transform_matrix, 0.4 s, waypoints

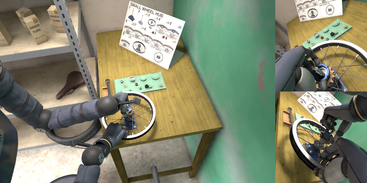R 410 161 77, 18 28 -94, 51 79 34, 9, tips 15 34 124, 21 57 126, 4 58 125, -12 60 122, -28 54 109. L 475 263 104, 19 -1 -98, -15 -99 -2, 23, tips 17 -21 107, 17 -73 108, 6 -45 63, -10 -42 56, -22 -41 51. Base. Camera 475 -289 897, 6 63 -77, 98 -17 -6
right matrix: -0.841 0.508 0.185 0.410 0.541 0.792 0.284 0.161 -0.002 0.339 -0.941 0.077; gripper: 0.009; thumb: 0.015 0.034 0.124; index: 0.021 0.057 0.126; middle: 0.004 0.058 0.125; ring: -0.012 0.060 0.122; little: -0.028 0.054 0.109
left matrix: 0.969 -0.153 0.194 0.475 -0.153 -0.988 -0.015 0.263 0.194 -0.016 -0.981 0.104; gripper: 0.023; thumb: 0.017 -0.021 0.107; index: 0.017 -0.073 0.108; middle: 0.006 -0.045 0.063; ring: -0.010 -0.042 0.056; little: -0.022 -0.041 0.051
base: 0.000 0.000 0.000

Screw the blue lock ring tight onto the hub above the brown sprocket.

right matrix: -0.840 0.510 0.184 0.410 0.542 0.791 0.283 0.161 -0.002 0.337 -0.941 0.076; gripper: 0.000; thumb: 0.017 0.054 0.116; index: 0.020 0.044 0.120; middle: 0.004 0.052 0.122; ring: -0.012 0.056 0.121
left matrix: 0.969 -0.153 0.193 0.473 -0.154 -0.988 -0.013 0.263 0.193 -0.017 -0.981 0.106; gripper: 0.008; thumb: 0.018 -0.034 0.104; index: 0.019 -0.060 0.103; ring: -0.011 -0.042 0.056; little: -0.021 -0.041 0.052
